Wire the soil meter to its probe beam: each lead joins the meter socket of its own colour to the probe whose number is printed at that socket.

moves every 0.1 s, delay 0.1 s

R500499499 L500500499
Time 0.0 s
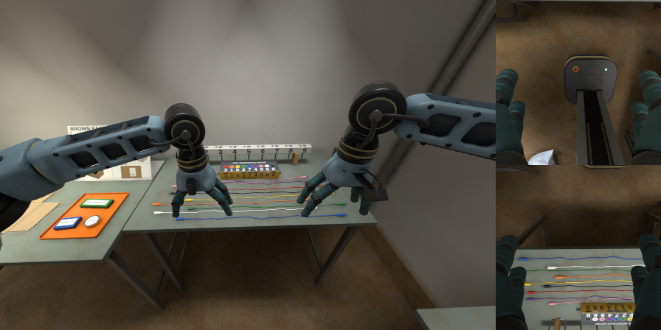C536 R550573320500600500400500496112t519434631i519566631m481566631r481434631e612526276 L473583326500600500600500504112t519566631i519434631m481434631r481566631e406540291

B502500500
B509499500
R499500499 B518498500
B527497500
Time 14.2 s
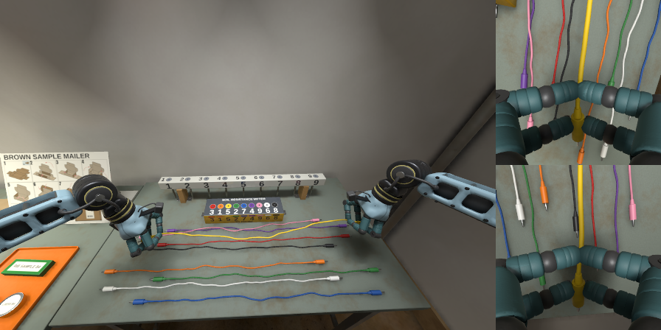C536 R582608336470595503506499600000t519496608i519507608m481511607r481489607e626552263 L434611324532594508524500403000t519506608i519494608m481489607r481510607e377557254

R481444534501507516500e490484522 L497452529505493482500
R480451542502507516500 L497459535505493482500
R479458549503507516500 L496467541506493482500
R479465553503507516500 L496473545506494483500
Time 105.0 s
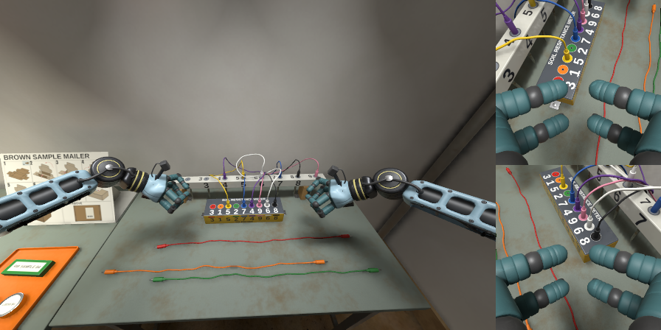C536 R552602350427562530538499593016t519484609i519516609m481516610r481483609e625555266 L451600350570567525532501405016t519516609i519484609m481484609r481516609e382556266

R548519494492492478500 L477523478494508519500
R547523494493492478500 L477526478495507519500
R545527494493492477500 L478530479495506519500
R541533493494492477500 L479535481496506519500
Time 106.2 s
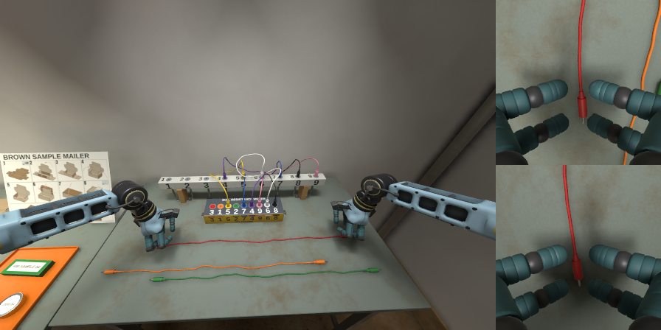C536 R587637344488599500501500600016t519484609i519516609m481516610r481483609e619554278 L431637334513599501509500400016t519516609i519484609m481484609r481516609e386557273

R502507497500494494500 L498506498
hold
hold
R499499499
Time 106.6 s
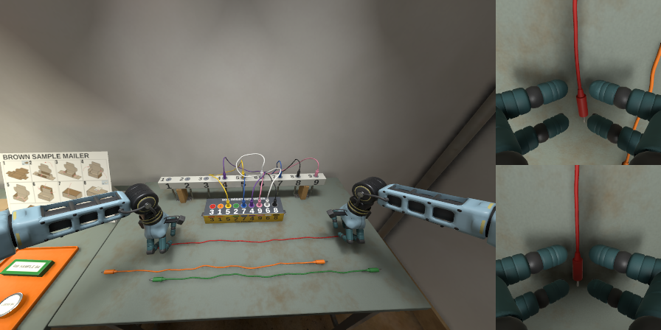C536 R588639343496600500493500600016t519484609i519516609m481516610r481483609e619554279 L430639334504600500507500400016t519516609i519484609m481484609r481516609e387556275

hold
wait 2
R499499498
hold
hold
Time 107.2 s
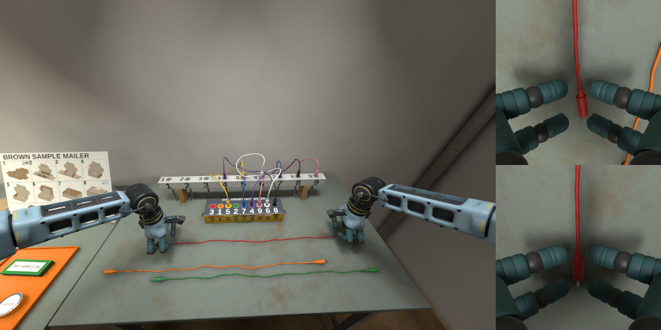C536 R588639343496600500493500600016t519484609i519516609m481516610r481483609e619554279 L430639334504600500507500400016t519516609i519484609m481484609r481516609e387556275

hold
R500507499 L499508498501494500500
R500515500 L499516498501488499500
R500521499 L499521498501488499500
R499521499 L499522498500491500500
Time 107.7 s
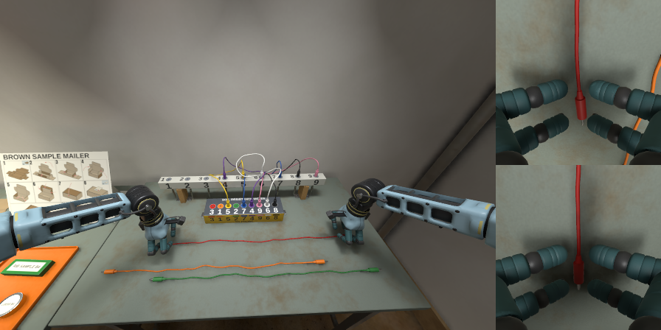C536 R588641343496600500493500600016t519484609i519516609m481516610r481483609e618555279 L430641334504600501513500401016t519516609i519484609m481484609r481516609e387557275

R499520499 L499520498
R500517499 L499517498
R500511499 L499511499
hold
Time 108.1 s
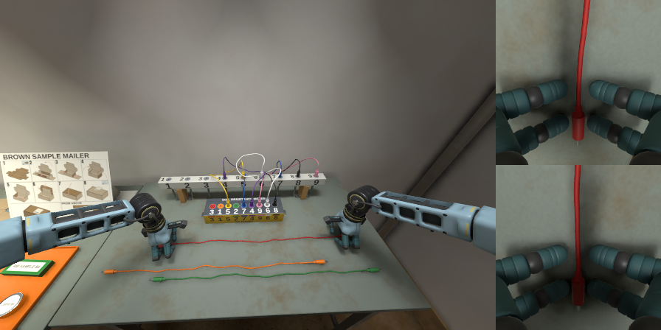C536 R588648344496600500493500600016t519484609i519517609m481516609r481484609e617557281 L430648334504600501520500402016t519516609i519484609m481484609r481516609e388560276

Rt500505500i500495500m500496501r500504501 Lt500495500i500505500m500504501r500496501
hold
Rt500505500i500495500 L500506499500500499500t500495500i500505500
Rt500505500i500495500m500501501r500498501 Lt500496501i500505501m500498502r500502502
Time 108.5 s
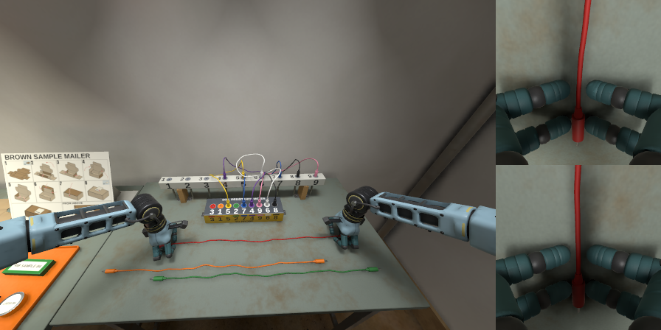C536 R588649344496600500493499600010t519487609i519513609m481513608r481487607e616557283 L430649335504600502521501402009t519512609i519487609m481487607r481513607e389560278

Rt500505500i500495500 Lt500496501i500505501
Rt500505500i500495500 Lt500495501
Rt500504501i500496501m500502502r500498502 Lt500495500i500505500
Rt500504500i500496500 Lt500495500
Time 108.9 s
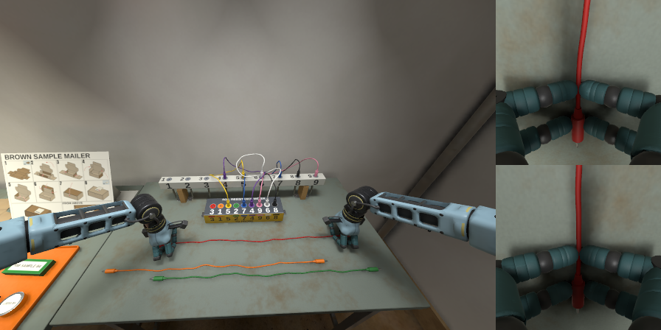C536 R588649344496600500493500600000t519493608i519509608m481512607r481487607e616557283 L430649335504600502521501402000t519508609i519492609m481487607r481512607e389560277

Rt500501499i500498499m500499501r500501501 Lt500499499i500502499m500501501r500499501
Rt500504496i500492495m500493497r500507497 Lt500496496i500508494m500507497r500493497
Rt500507493i500488490m500488493r500511493 Lt500493493i500513490m500512493r500489493
Rt500509493i500486489m500488492r500512492 Lt500491493i500514489m500512492r500488492
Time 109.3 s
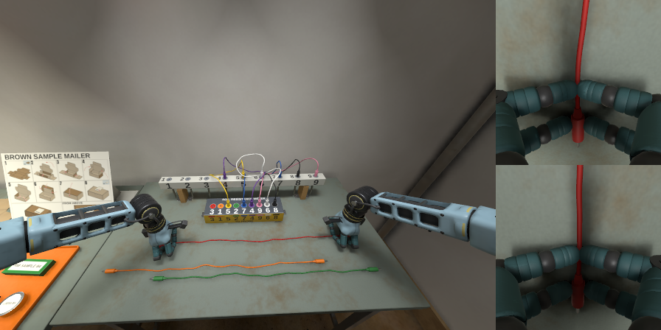C536 R588649344496600500493499600000t519494609i519508609m481512607r481487607e616557283 L430649335504600502521501402000t519506609i519492609m481488607r481512607e388560277

R500500498t500508494i500487490r500511493 L500501498i500513490m500511493r500489493
R500493498 L500494498i500512491
R500485498 L500486499
R499476499 L500477499
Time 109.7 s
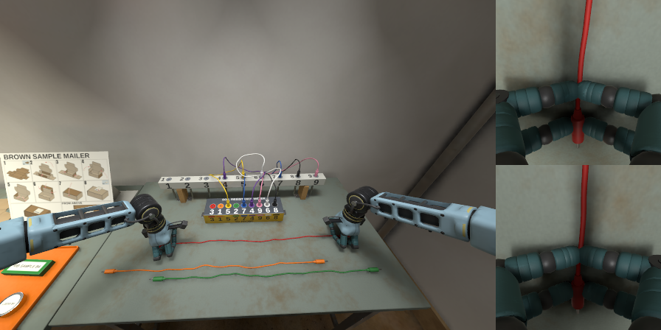C536 R588649344496600500493500600000t519495607i519507608m481510606r481489606e617557282 L430648334504600501521501402000t519505608i519494608m481489606r481511606e388560276

R499472498 L501472498
R498472498 L502472498
R498479499e500491499 L502479499
R498488499 L501488500
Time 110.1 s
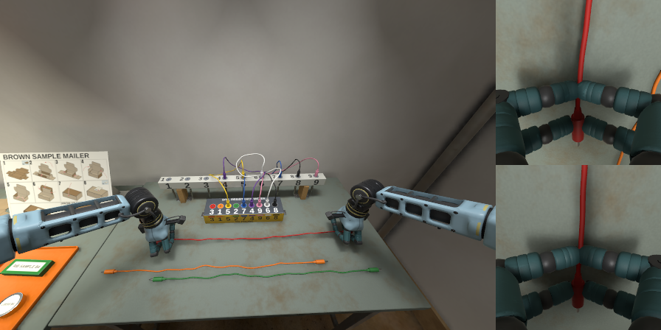C536 R587640343496600500493500600000t519495607i519507608m481510607r481489607e618555279 L430640333504600502521501402000t519505608i519494608m481489607r481511607e387557274

hold
hold
R500499499
hold
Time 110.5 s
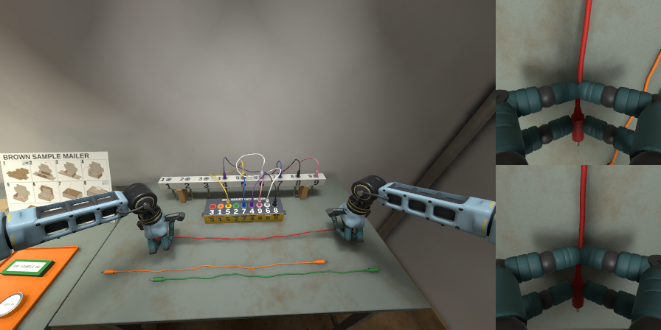C536 R587638343496600500493500600000t519495607i519507608m481510607r481489607e619553279 L431638333505600501521500402000t519505608i519494608m481489607r481511607e386557273

hold
hold
hold
R495486501500503507500 L499486501501498496500
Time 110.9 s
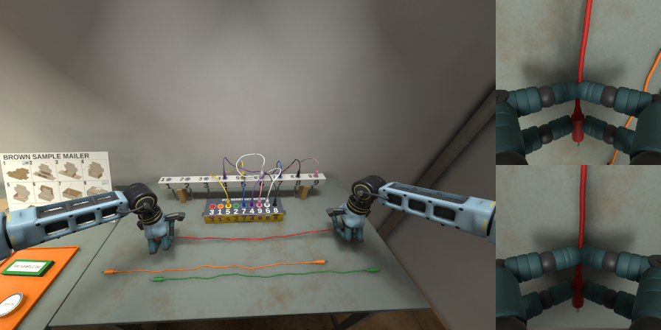C536 R587637343496600500493500600000t519495607i519507608m481510607r481489607e619553279 L431638334504600501521501402000t519505608i519494608m481489607r481511607e386557274

R491472502500506513500 L497470503502495491500
R485454504500508519500 L495452506503492488500
R482444504500508520500 L493441507503490487500
R479438506500507521500 L492434510504490488500
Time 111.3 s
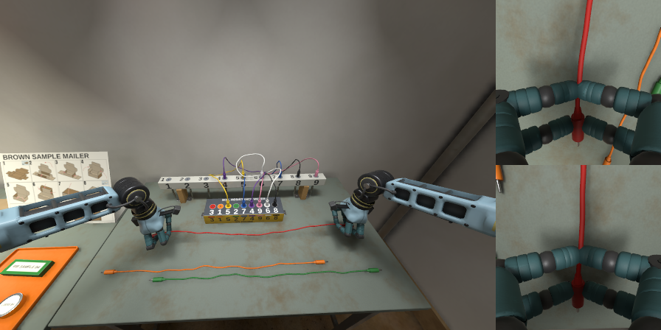C536 R583628344481598500500500600000t519495607i519507608m481510607r481489607e621552275 L430627335514599505527501404000t519505608i519494608m481489607r481511607e383554268

R478437508501506521500 L491432513504490488500e493486485
R476438512502506522500 L490433520504490488500e497485492
R473442517502507522500 L490436527504490488500
R470450524502507522500 L489443537505490488500
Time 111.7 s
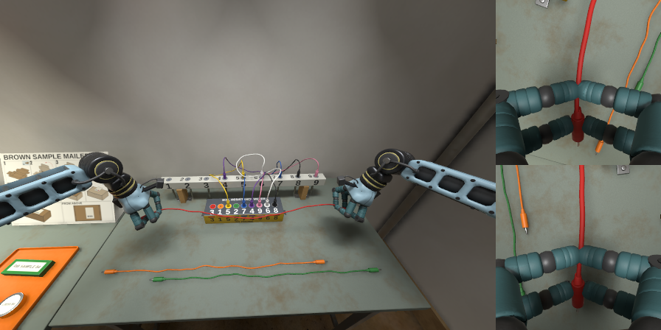C536 R575606348458591504508499600000t519495607i519507608m481510607r481489607e622550273 L427604341527596512538501408000t519505608i519494608m481489607r481511607e381550264

R468458531503507521500 L487450546506490488500
R467467536503507521500 L486459555506489488500
R466475540504508521500e484500524 L485467560507489489500
R465483541505508521500e482502526 L487474563507490489500
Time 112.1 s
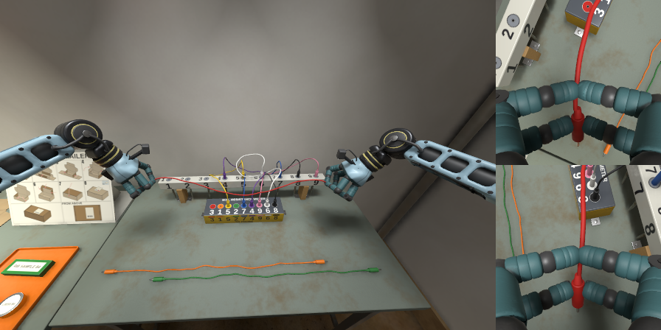C536 R565593357440580509515500599000t519495607i519507608m481510607r481489607e619549278 L423589355537591520548500412000t519505608i519494608m481489607r481511607e384547269

R463488542506509521500 L489478564508490490500
R456491538506510520500 L494481561509490490500
R448493533506511520500 L500483557509490490500
R441494524507511519500 L508485547510490490500
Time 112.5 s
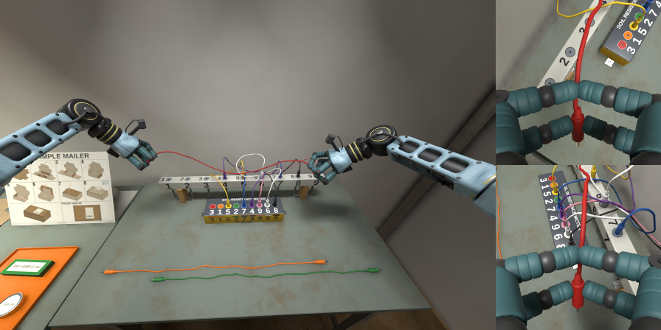C536 R550587372423560521526500597000t519495607i519507608m481510607r481489607e612551287 L419579379546582533558500419000t519505608i519494608m481489607r481511607e398546286

R437495516507511519500 L515487538510490490500
R435495508508512518500 L520488527510490490500
R434495501508513517500e491514509 L524489519510491490500
R433497495508515516500e491515508 L528491511511491490500e486505490
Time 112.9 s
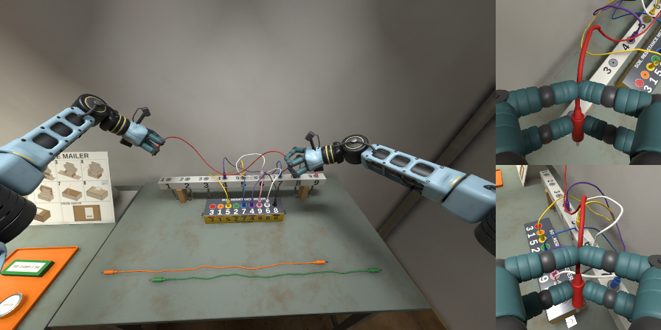C536 R531585378416543533537500593000t519495607i519507608m481510607r481489607e609555290 L423575391551574545566500425000t519505608i519494608m481489607r481511607e404546290

R433498491509515515500e487516511 L530492506511491490500
R433499488509516514500e483511514 L532494501511492490500
R433498485509517514500e476502519 L534495497511493490500
R434499484509517512500e466492525 L535496495512493490500
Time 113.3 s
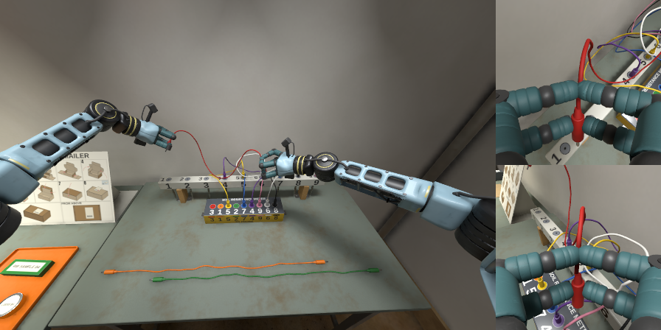C536 R506583377418522553554499584000t519495607i519507608m481510607r481489607e603558295 L434571395553560560574501433000t519505608i519494608m481489607r481511607e397548285

R434501482509518511500 L535497494513493490500
R435506482509519509500 L535501493513494490500
R436512481508520507500 L535506493512495490500
R440521481507521505500 L533513493513496490500
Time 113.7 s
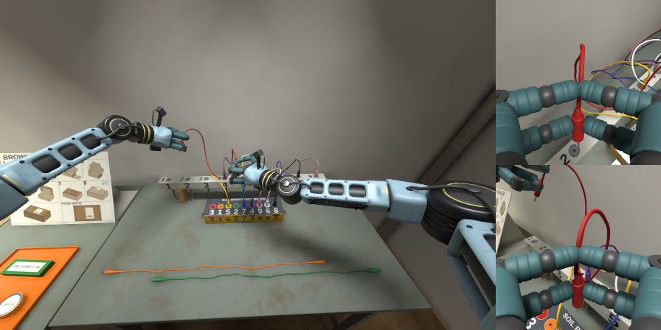C536 R487584373427508568568500573000t519495607i519507608m481510607r481489607e592557302 L445570395553546571579502439000t519505608i519494608m481489607r481511607e394550282

R445530481506522503500 L530522493513496490500
R459543483505523502500 L523537492513496490500
R473554485504523502500 L517549491513497491500
R486557492503522501500 L511554494514497491500e504550499
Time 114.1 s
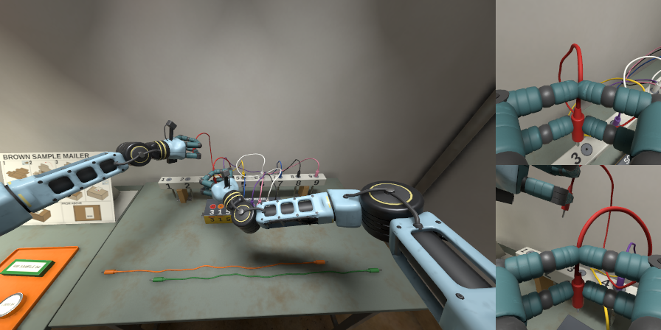C536 R468593368446499584584499554000t519495607i519507608m481510607r481489607e568565308 L455577393554529579583501444000t519505608i519494608m481489607r481511607e392554280

R493554499502522501500 L508552497514498491500e509557501
R497543507501522500500 L506542501514498491500e513546504
R498531512500522500500 L507529503513499492500e516529508
R499517510500516499500 L507515502510500494500
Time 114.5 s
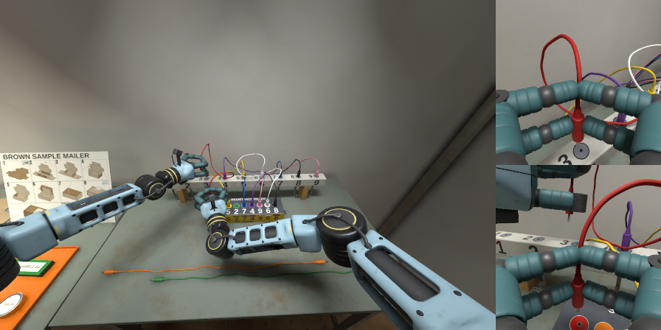C536 R465612369472496596596499528000t519495607i519507608m481510607r481489607e546582301 L458596393553508584584501446000t519505608i519494608m481489607r481511607e396571281

L504506501
hold
hold
hold
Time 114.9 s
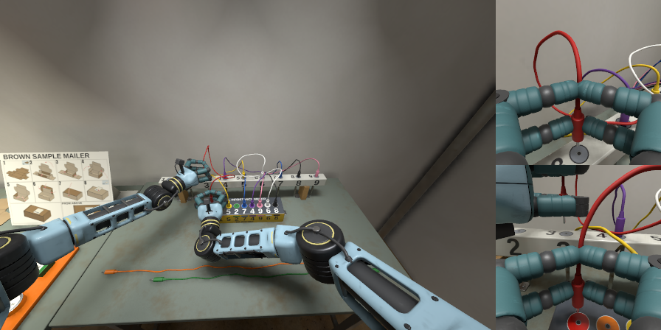C536 R465615371483497598599498517000t519495607i519507608m481510607r481489607e541584299 L459598394554500584584501446000t519505608i519494608m481489607r481511607e397573282

L501499499
R501499499
hold
R503499499 L502499498
L503499498
hold
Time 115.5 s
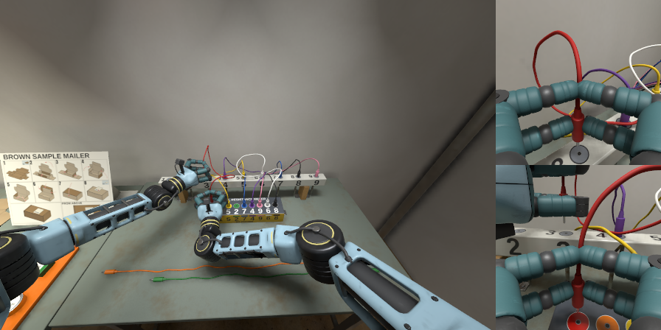C536 R465616371483497598599498517000t519495607i519507608m481510607r481489607e541584299 L459598394554500584584501446000t519505608i519494608m481489607r481511607e397573282

hold
hold
R501502498 L501502499
R501506498 L501506499
R501509498500500501500 L501509499
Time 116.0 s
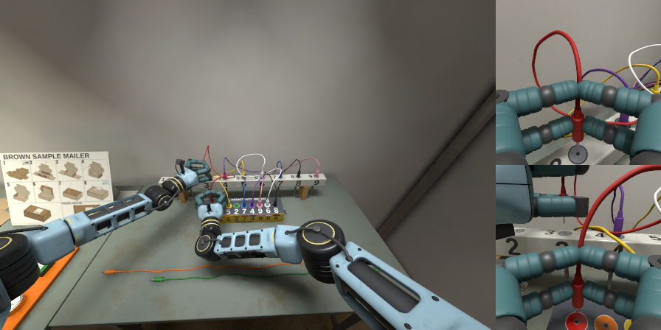C536 R465616371483497598599498517000t519495607i519507608m481510607r481489607e541585299 L459599394554500584584501446000t519505608i519494608m481489607r481511607e398573282

R501510498 L501509499501500500500
R501509499 L502508499
R501508499 L502507499
L502505499
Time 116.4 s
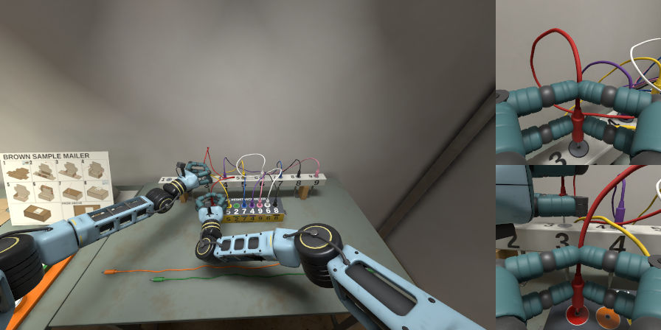C536 R465619371483497598599499517000t519495607i519507608m481510607r481489607e540586298 L459602394554500584584502446000t519505608i519494608m481489607r481511607e399574283

L501502498
hold
R501500499
L501500499
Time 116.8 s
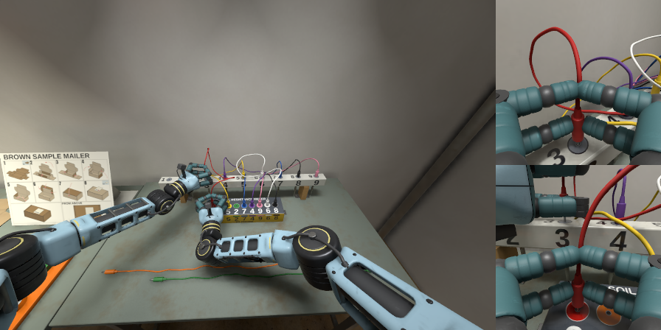C536 R465620371483496598599499517000t519495607i519507608m481510607r481489607e540587297 L459603394554499584584502446000t519505608i519494608m481489607r481511607e399575283

hold
R501502499t500510492i500485487m500486489r500514489 L501502499t500490492i500515487m500515489r500486489
R501505499i500484486m500485488r500515488 L501505499t500489491i500516486m500515488r500485488
R501508499 L501508499m500515488
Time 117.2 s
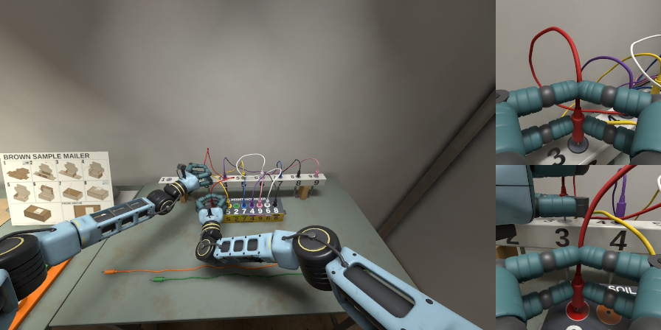C536 R465621371483497598599499517000t519495607i519506608m481510607r481489607e540587297 L459603394554499584584502446000t519505608i519494608m481489607r481510607e399575283

R501510500 L501510500m500515488
R501511501 L501511500
R501513501t500510492 L501513501r500485488
R501513501 L501513501
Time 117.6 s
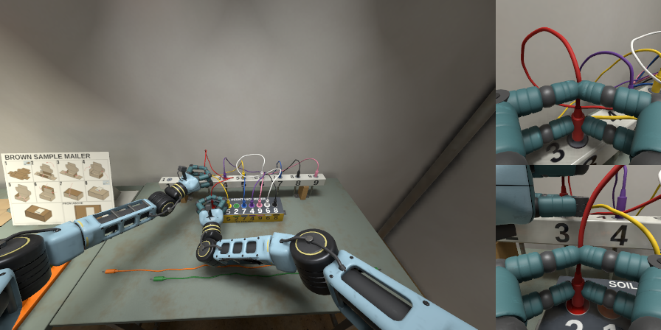C536 R465623372483496598599499517000t519495607i519506608m481510607r481489606e537588297 L459606395554499584584502446000t519505608i519494608m481489607r481510607e400576285

R501509501m500485488
L501509501
Rt500509493i500486488m500488491r500512491
Rt500507495i500488491m500491494r500509494
Rt500505497i500491494m500493496r500507496
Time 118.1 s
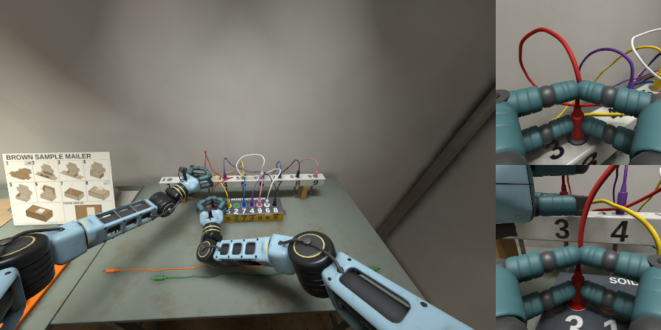C536 R465624373483496598599499517000t519495607i519506608m481509607r481490606e537589297 L458606396554499584584502446000t519505608i519494608m481489607r481510607e401576287

Rt500504498i500494496m500496498r500504498
Rt500502500i500497498m500499500r500501500
hold
hold
R501502501m500498499 L501504500
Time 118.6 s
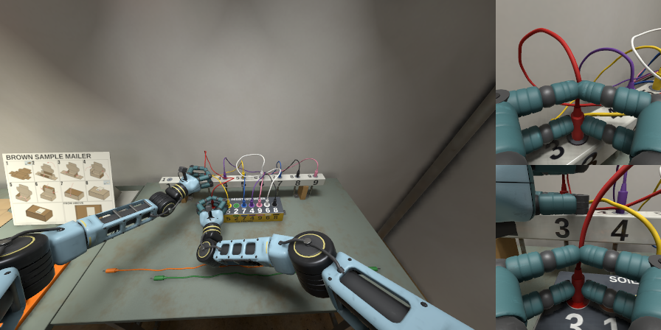C536 R465624373483497598599499517000t519495609i519508609m481510608r481489607e537589297 L458606396554499584584502446000t519505608i519494608m481489607r481510607e401576287

R501498500t500499499i500498498m500499500r500501500 L501499499500500500500t500494494i500511490m500511491r500490492
R501497499t500493500i500504499m500503501r500498501 L501498498t500504499i500499498m500503498r500499499
R501497498t500490501i500508500m500505502r500496502 L500498497t500510501i500491501m500496502r500505502
R502497495t500490500i500508500m500505501r500495501 L499498495t500511502i500489502m500495502r500506502
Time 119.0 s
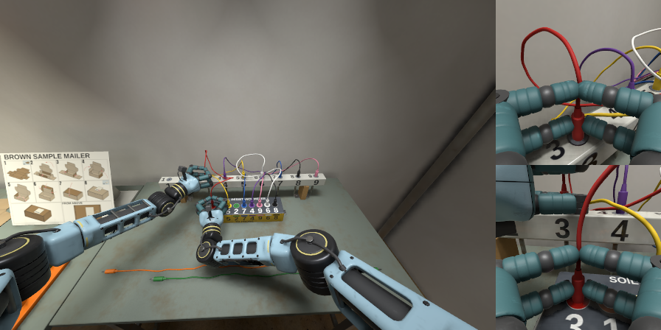C536 R465624371483497598599499517002t519491609i519509609m481512608r481488608e538588296 L459606394553500584584502447000t519507607i519493607m481489607r481511607e400576284

R503497492501499501500t500494500m500505501r500495501 L498497492500499500500t500510502i500489502m500495502r500505502
R503497485500492500500t500498500m500502500r500498500 L493496487497496502500t500504500i500495501
R504495478498484500500i500501500 L489495482492495505500i500499500m500499500r500501500
R504486472497478499500 L486490475488497508500t500499500
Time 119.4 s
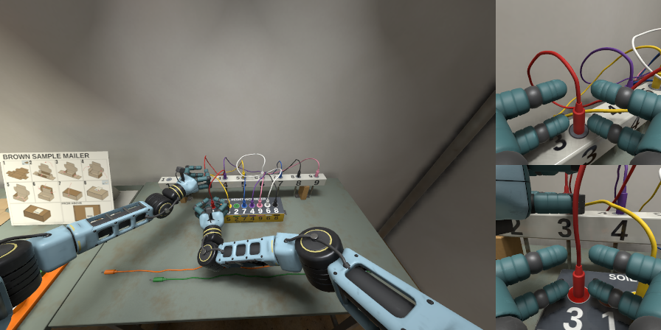C536 R466623366475498597597499524016t519484609i519516609m481516609r481483609e545587299 L456605391550504586586502450018t519517609i519483609m481484609r481516609e396576279

R505475471496476499500 L487482472486502509500t500499500
R504463475496476499500 L489474472486507509500
R503454481496475498500 L490469475487510509500
R506449485495475497500 L490468476487511509500
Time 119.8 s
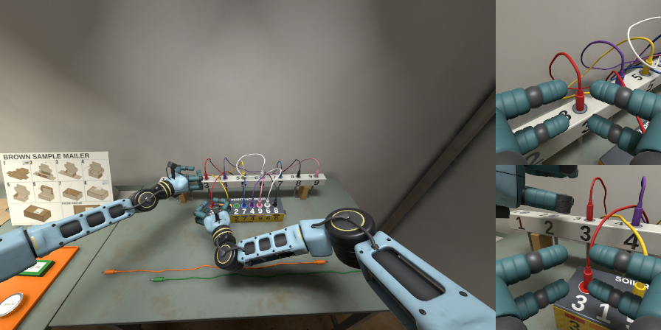C536 R466615359453502588588499547016t519484609i519516609m481516609r481483609e558580304 L452600383552520583585502447017t519516609i519484609m481484609r481516609e389569274

R512450486495475497500 L487469475488512509500
R523457484495475496500 L483476470488512509500
R534467481495475495500 L479484465489513509500
R543478479495476494500 L476492462489513510500
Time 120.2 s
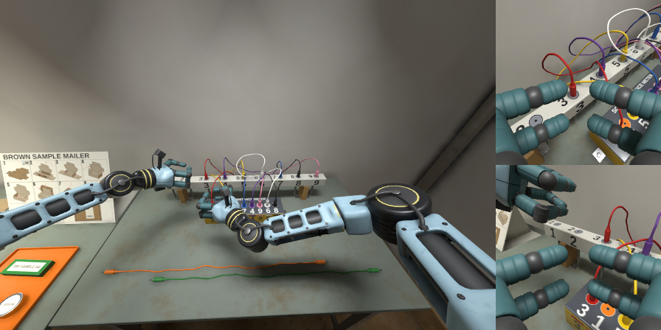C536 R470600354430510571572499570016t519484609i519516609m481516609r481484609e575564307 L447592374559537572576502436016t519516609i519484609m481484609r481516609e383559267

R547486478494476494500 L474498461490513510500
R549492478494477492500 L473503462490513510500
R550497479494477491500 L473506463490513510500
R551501479494477489500 L474509463490513511500
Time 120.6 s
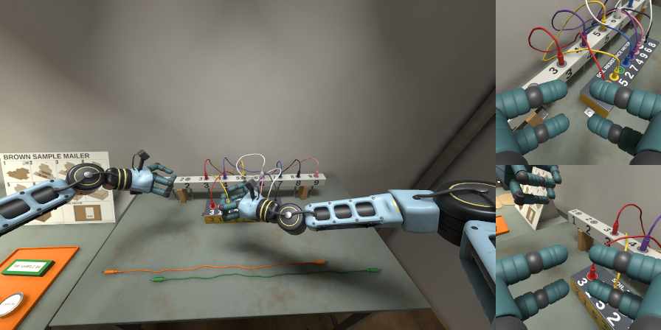C536 R485595346415520549550500586016t519484609i519516609m481516609r481484609e597555300 L438591361564551557566502425016t519516609i519484609m481484609r481516609e379557258

R552505480495478488500 L474510463491513512500
R552507479495479486500 L474512463491513512500
R552508479495480485500 L474513463492513512500
R551509479496481483500 L473514464492512513500
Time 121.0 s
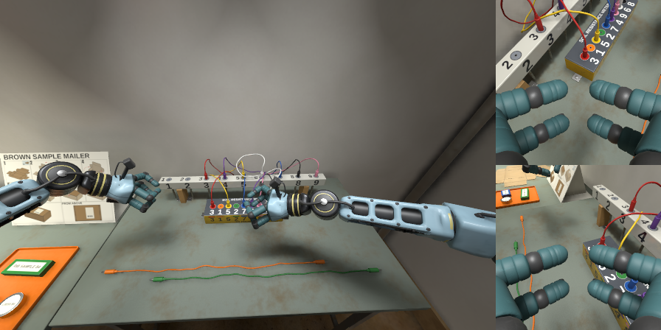C536 R504597338410537523525500597016t519484609i519516609m481516609r481484609e615559284 L428596346564566539551501414016t519516609i519484609m481484609r481516609e376556250

R551511479496482482500 L473515464493512513500
R550512480497484480500 L473517464493512514500
R550513480497486479500 L473518464493512514500
R550515480498487478500 L473520465493511515500
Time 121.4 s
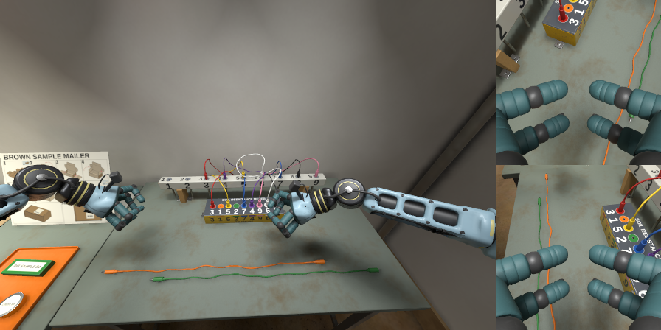C536 R519601332416554507508500600016t519484609i519516609m481516609r481484609e620558277 L421601335559576527540502408016t519516609i519484609m481484609r481516609e376556245

R550518481499489477500 L472521465494511515500
R549522481500491476500 L472524466494510516500
R548525482500493475500 L473528467495510516500
R545531483500495474500e505495490 L473533470495510516500
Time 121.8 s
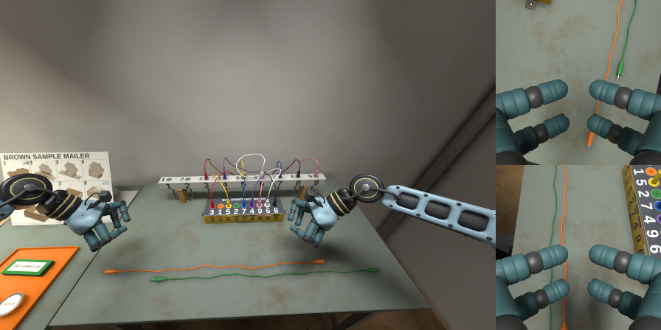C536 R538609325435576497495500600016t519484609i519516609m481516609r481484609e624555270 L410609322546588513526501404016t519516609i519484609m481484609r481516609e375555239

R541537485501496474500 L475538473496510516500e500502492
R534544488501498474500e500500503 L478544479496509517500
R526549491501499474500e495502512 L482549485497508517500
R518548495502500474500e490500521 L486547490497508517500
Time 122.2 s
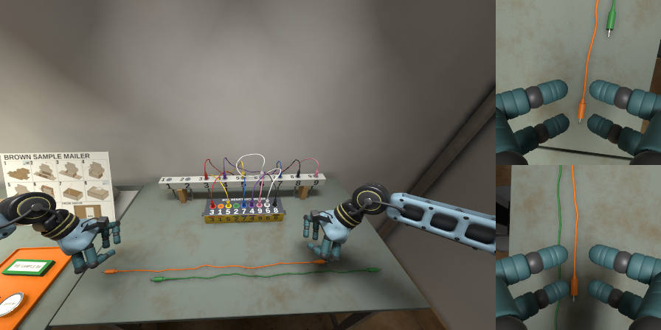C536 R550623321459591496492500600016t519484609i519516609m481516609r481484609e624555270 L402624314530595505516500401016t519516609i519484609m481484609r481516609e375556237

R513545496502501474500e486500528 L489543493498508518500
R510536497502502474500 L492534495499507518500
R508528498502503476500 L494526496499506517500
R505517498502502483500 L496516497500504512500
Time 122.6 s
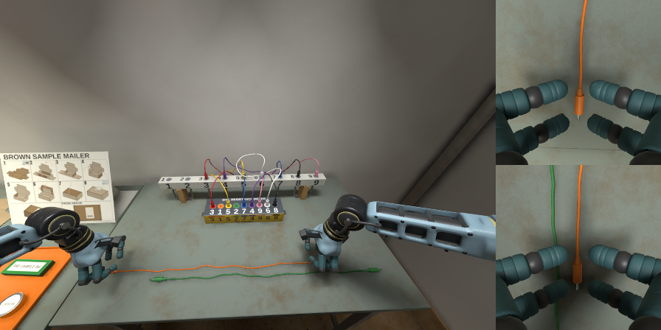C536 R554636320485599498493501600016t519484609i519516609m481516609r481484609e621555276 L399636312513599501508500400016t519516609i519484609m481484609r481516609e375557240

hold
hold
R501499499 L501499499500500501500
hold
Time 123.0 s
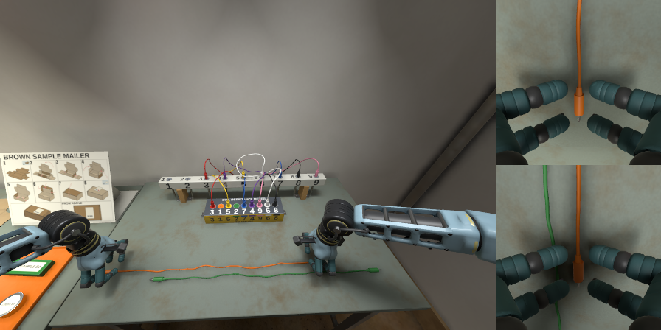C536 R555639320496600500495500600016t519484609i519516609m481516609r481484609e617555281 L398639312505600501505500400016t519516609i519484609m481484609r481516609e375558242

hold
hold
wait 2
R500501498 L500500498
hold
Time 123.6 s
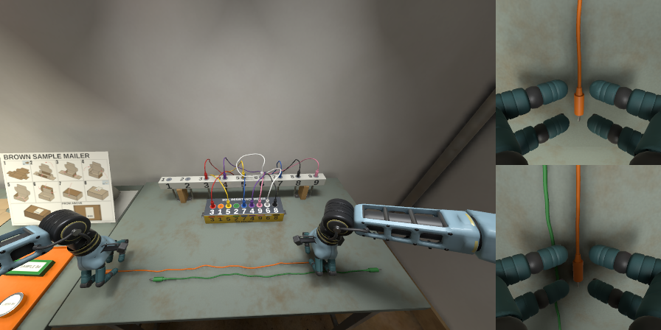C536 R556639320496600500495500600016t519484609i519516609m481516609r481484609e617555281 L398639312504600500505500400016t519516609i519484609m481484609r481516609e375558242

hold
L500500499
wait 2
R501508500 L501508499
R502516500499501500500 L501516499500499500500
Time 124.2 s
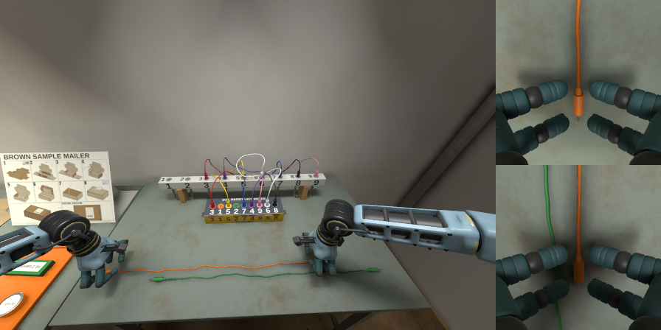C536 R555640320496600500495500600016t519484609i519516609m481516609r481484609e617555281 L398639312504600500505500400016t519516609i519484609m481484609r481516609e375558242

R502521500 L501521499
R501521500 L501521500
R501519499 L501519500500500500500
R501517499 L501516499
